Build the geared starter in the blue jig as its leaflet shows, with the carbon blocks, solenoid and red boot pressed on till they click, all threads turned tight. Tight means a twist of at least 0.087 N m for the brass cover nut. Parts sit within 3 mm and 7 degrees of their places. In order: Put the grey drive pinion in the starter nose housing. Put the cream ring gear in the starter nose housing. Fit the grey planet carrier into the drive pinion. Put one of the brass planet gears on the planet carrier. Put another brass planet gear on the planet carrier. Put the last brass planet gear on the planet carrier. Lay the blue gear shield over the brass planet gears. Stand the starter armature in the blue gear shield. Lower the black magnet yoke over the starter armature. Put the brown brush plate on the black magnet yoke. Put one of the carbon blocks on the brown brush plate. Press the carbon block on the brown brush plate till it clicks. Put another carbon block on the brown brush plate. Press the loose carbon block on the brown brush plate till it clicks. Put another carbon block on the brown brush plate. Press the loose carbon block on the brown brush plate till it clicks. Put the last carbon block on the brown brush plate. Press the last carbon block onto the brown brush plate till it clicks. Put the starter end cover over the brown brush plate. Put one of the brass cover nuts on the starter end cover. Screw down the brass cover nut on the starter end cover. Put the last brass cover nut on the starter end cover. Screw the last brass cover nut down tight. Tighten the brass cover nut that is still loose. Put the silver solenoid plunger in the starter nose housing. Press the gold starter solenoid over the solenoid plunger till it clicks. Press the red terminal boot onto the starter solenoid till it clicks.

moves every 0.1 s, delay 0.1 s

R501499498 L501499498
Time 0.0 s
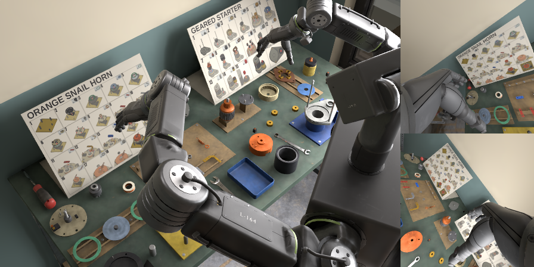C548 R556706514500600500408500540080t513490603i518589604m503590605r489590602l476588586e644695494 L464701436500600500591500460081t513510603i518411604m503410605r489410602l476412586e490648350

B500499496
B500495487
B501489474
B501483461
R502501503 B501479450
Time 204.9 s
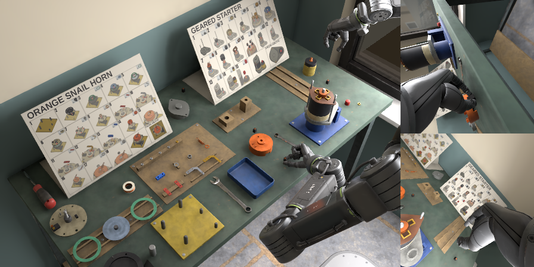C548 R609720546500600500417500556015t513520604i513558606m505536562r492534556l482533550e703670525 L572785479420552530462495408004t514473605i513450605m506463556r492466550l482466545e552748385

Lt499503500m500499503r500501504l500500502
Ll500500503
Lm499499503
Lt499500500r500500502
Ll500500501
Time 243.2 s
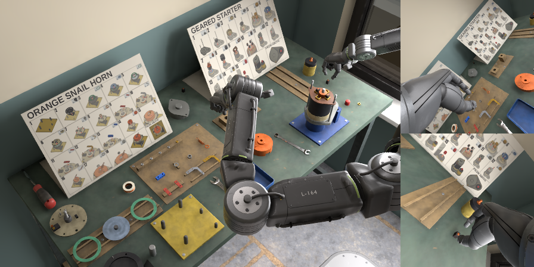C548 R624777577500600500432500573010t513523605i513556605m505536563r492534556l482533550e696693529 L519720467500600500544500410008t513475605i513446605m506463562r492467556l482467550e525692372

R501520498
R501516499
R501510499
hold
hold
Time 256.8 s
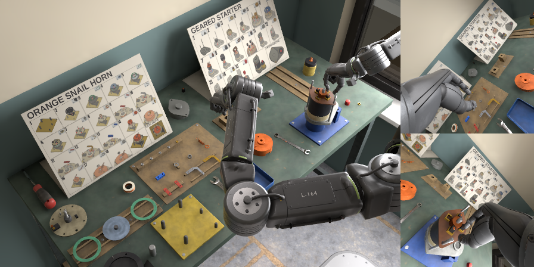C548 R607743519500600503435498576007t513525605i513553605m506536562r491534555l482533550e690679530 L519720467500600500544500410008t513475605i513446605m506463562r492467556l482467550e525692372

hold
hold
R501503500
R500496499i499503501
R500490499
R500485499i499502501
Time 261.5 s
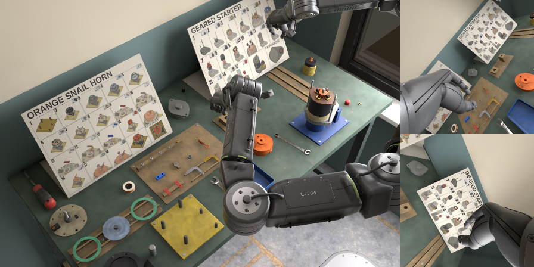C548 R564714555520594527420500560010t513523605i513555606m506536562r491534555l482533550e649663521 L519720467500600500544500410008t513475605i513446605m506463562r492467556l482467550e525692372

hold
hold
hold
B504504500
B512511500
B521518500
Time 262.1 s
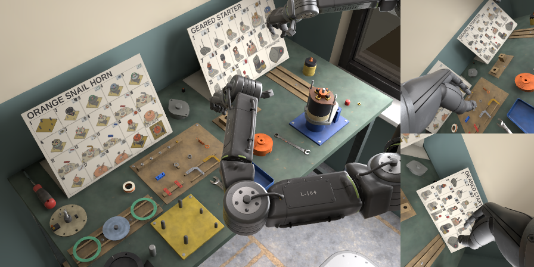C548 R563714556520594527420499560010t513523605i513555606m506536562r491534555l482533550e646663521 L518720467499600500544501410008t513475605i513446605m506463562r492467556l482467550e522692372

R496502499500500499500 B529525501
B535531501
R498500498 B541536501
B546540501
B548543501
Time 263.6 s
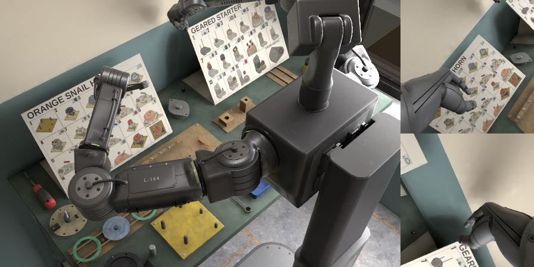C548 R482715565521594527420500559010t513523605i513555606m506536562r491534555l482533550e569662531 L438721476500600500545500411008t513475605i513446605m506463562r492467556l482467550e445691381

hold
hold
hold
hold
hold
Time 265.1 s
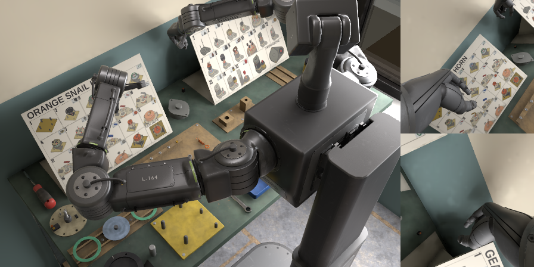C548 R483736566521594527420500560010t513523605i513555606m506536562r491534555l482533550e565673532 L438720476500600500545500411008t513475605i513446605m506463562r492467556l482467550e445692381

R501561499e489535497
R501561499e486537496
R501561499e487540493
R502558499e487538491
R502548499
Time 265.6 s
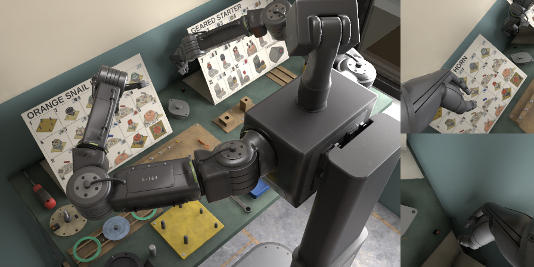C548 R483765566521594527420501560010t513523605i513555606m506536562r491534555l482533550e559691530 L438720476500600500545500411008t513475605i513446605m506463562r492467556l482467550e445692381

R502536499
R502521499
hold
R501502500
hold
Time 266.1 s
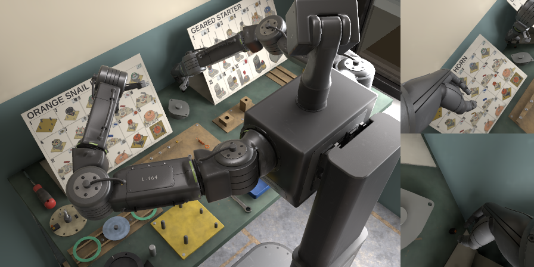C548 R483777566521594527420500560010t513523605i513555606m506536562r491534555l482533550e557697528 L438720476500600500545500411008t513475605i513446605m506463562r492467556l482467550e445691381

hold
hold
R501508499e500514497
R501517499500501501500e500523495
R502520499e498524494
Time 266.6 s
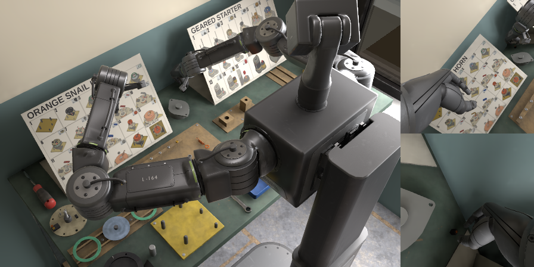C548 R483779566521594527420500560010t513523605i513555606m506536562r491534555l482533550e557701528 L438720476500600500545500411008t513475605i513446605m506463562r492467556l482467550e445691381

R502517499e497519494
R502510499
hold
hold
Rt500504500i500496500
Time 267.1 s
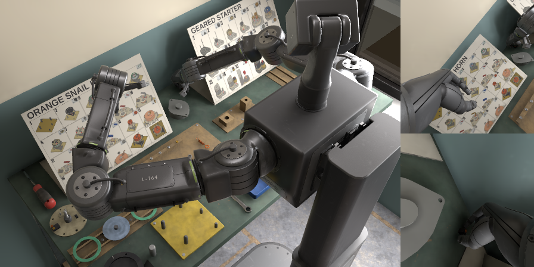C548 R483784566520594527421500561010t513523605i513555606m506536562r491534555l482533550e557705527 L438720476500600500545500411008t513475605i513446605m506463562r492467556l482467550e445691381

Rt500506500i500494500
hold
Rt500505500i501493500
Rt500505500i501494500
Rt500504500i501496500
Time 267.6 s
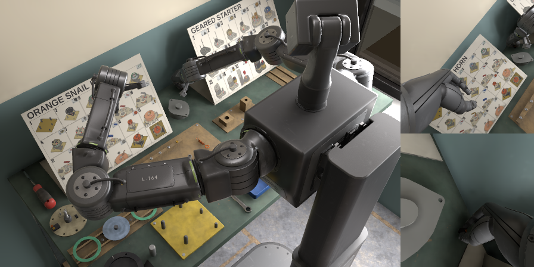C548 R483784566520594527421500561001t513529605i513549606m506536562r491534555l482533550e557705527 L438720476500600500545500411008t513475605i513446605m506463562r492467556l482467550e445691381

Rt501505498i501494498
Rt501510496i501490496m500500498r500500498l501500498
R501500500t501511495i502488495m500500497
Rt501513496r500500497
Ri502488496m500500497l501500498
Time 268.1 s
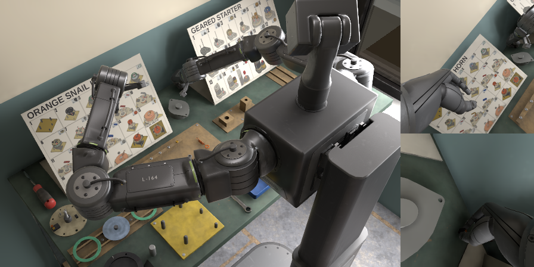C548 R483784566520594527421500561000t513530604i514547606m506537560r491534553l482533548e557705526 L438720476500600500545500411008t513475605i513446605m506463562r492467556l482467550e445691381

Rt501512497m500500497r500500498
Rr500500498l500500498
hold
Rt502512496m500500497r500500498l500500498
R502492500
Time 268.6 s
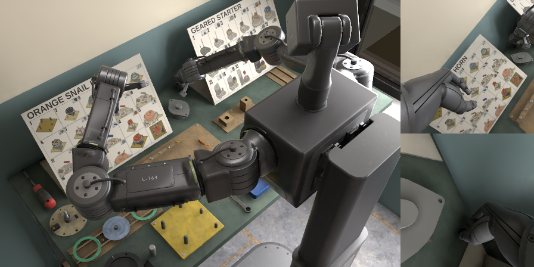C548 R483784566520594527421500561000t512530605i513548606m506537557r492533551l482533546e557705526 L438720476500600500545500411008t513475605i513446605m506463562r492467556l482467550e445691381

R502480499r500500498l500501498
R502464499
R502449498m500501498r500501498
R505441491e514461514
R510441481e517459514
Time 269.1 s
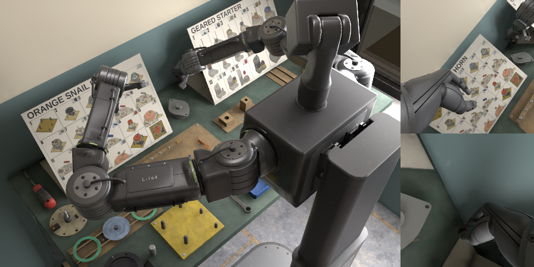C548 R483769565520594527421499561000t513530605i513548606m506538553r492534548l482534543e561695531 L438720476500600500545500411008t513475605i513446605m506463562r492467556l482467550e445691381

R516449467501500500500e519462512
R521460455e521469510
R524468447e517474507
R526474443e512479504
R527477442500501499500e506474500
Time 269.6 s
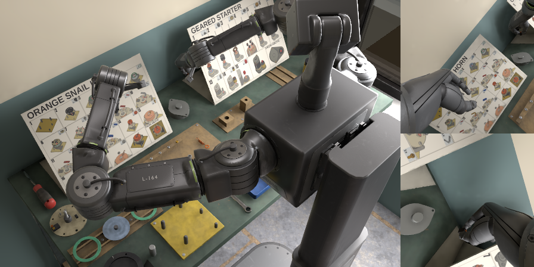C548 R491752547519594529421498561000t513530605i513548606m506538553r492534548l482534543e570681536 L438720476500600500545500411008t513475605i513446605m506463562r492467556l482467550e445691381

R526478441501501499500e498463494
R526478441e490453487
R527478441501500500500e485447480
R527478441e482443473
R528479442e479442465
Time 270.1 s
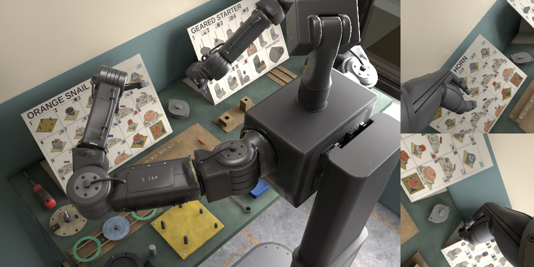C548 R501743522518594530421495561000t513530605i513548606m506538553r492534548l482534543e567662530 L438720476500600500545500411008t513475605i513446605m506463562r492467556l482467550e445692381

R528479443500501499500e479449463
R527479443e480455460
R525481448501501499500e482460459
R521485458e485465460
R515490472e490474468
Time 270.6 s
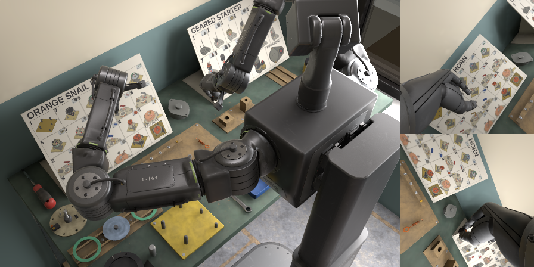C548 R511734499518593531421495561000t513530605i513548606m506538553r492534548l482534543e559643514 L438720476500600500545500411008t513475605i513446605m506463562r492467556l482467550e445692381

R509495485
hold
hold
hold
R501499499
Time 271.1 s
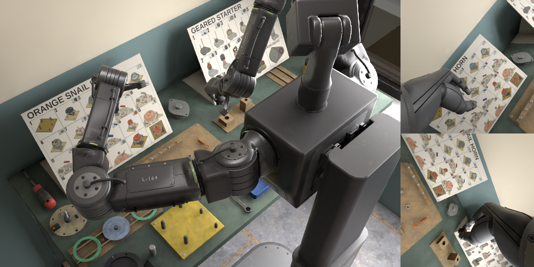C548 R513733496519593531421495561000t513530605i513548606m506538553r492534548l482534543e558639509 L438720476500600500545500411008t513475605i513446605m506463562r492467556l482467550e445692381

hold
B497494497
B491484492
B485473486
B480463480
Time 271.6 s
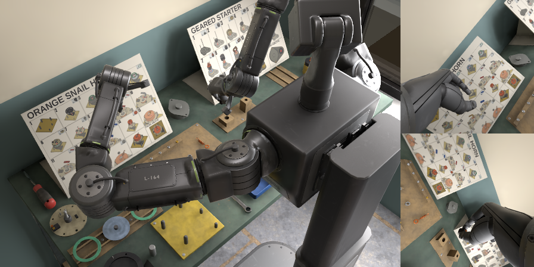C548 R521733498520593531423496563000t513530605i513548606m506538553r492534548l482534543e567639511 L445721480500600500543500410008t513475605i513446605m506463562r492467556l482467550e451692386

B475454476
B472448473
B470445471
B469445470
B469446471
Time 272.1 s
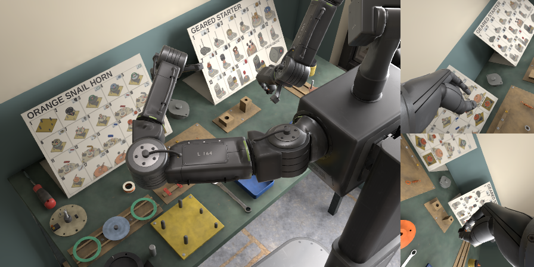C548 R557733509522593529429495570000t513530605i513548606m506538553r492534548l482534543e599639516 L480720498500600500534500406008t513475605i513446605m506463562r492467556l482467550e473692401

B471450473
B475455477
B480463481
B486473486
B492485492
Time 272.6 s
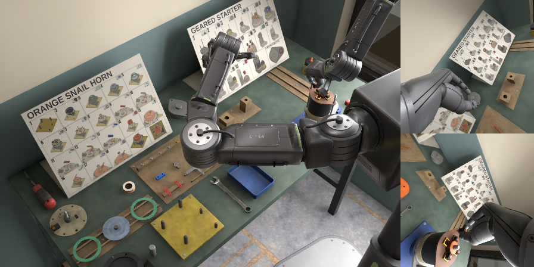C548 R593733515524593527435495576000t513530605i513548606m506538553r492534548l482534543e636639518 L516720511499600500526500403008t513475605i513446605m506463562r492467556l482467550e501692415

hold
hold
hold
hold
hold
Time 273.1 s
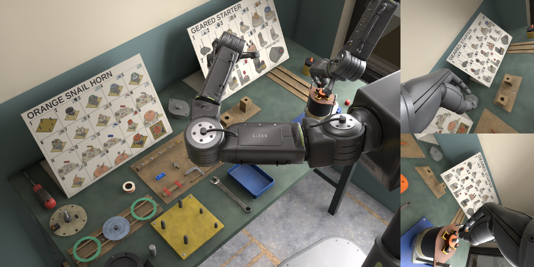C548 R595733515525593526436496576000t513530605i513548606m506538553r492534548l482534543e642639519 L517721512500600500525500403008t513475605i513446605m506463562r492467556l482467550e505692417

hold
hold
hold
R501507498
R502515497
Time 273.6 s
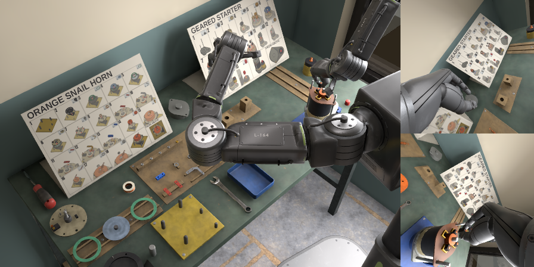C548 R595734515525593526436495576000t513530605i513548606m506538553r492534548l482534543e642639519 L518720512500600500525500403008t513475605i513446605m506463562r492467556l482467550e505692417

R503520497
R503520498
R502514499
hold
hold
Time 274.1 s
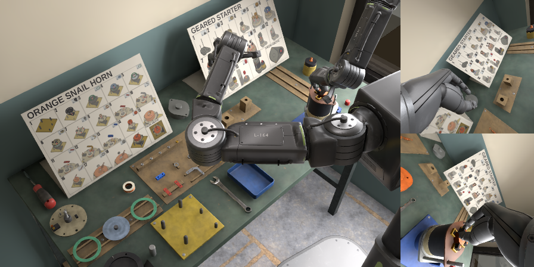C548 R596740514525593526436495576000t513530605i513548606m506538553r492534548l482534543e637644520 L518720512500600500525500403008t513475605i513446605m506463562r492467556l482467550e505692417

hold
hold
R503500500503500502500
R503501499506499504500
R504502498507499505500
R503503498506499505500e492508501
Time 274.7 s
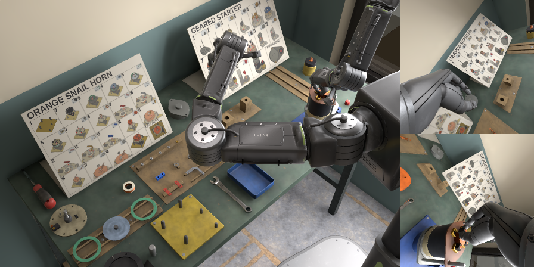C548 R596741514522593530435491576000t513530605i513548606m506538553r492534548l482534543e636645519 L518720512500600500525500403008t513475605i513446605m506463562r492467556l482467550e505692417

R502504499
R502505500
R502504500 L502499500
hold
hold
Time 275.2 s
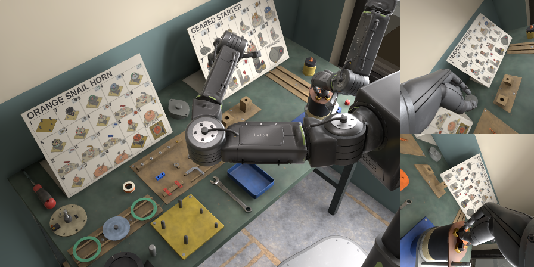C548 R597743514519592534435485575000t513530605i513548606m506538553r492534548l482534543e633648520 L518720512500600500525500403008t513475605i513446605m506463562r492467556l482467550e505692417

hold
R502500499
R502501500500501500500
hold
R501501500
R501502499
hold
